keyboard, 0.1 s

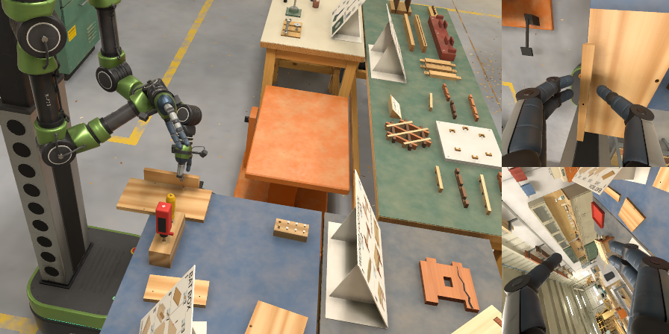R -119 867 1161, 47 28 -84, 11 92 37, 70, tips 0 -44 145, 12 43 147, -12 43 147. L -135 1235 1427, 0 99 13, -14 12 -98, 33, tips 0 25 145, 12 -25 147, -12 -25 147. Base. Camera 2108, 6 64 77, 100 -9 0

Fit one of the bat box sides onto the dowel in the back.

L> d1 r1 w5
